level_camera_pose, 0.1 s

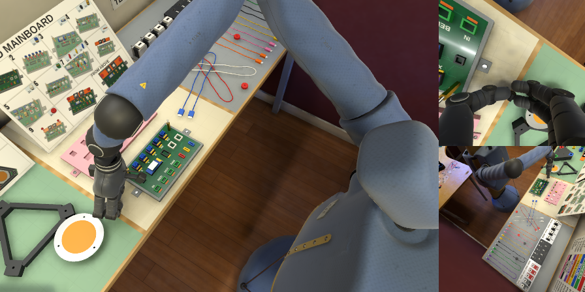R -260 851 328, -13 98 -17, -13 -19 -97, 2, tips 0 -14 159, 15 8 158, -15 14 161. Base. Camera 1618, 2 85 52, 100 -3 0
R435713332487598483487481403002t500500500i500500500m500500500 B500500500

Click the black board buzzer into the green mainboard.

R434708333489598483494482402000t500505498m500494497
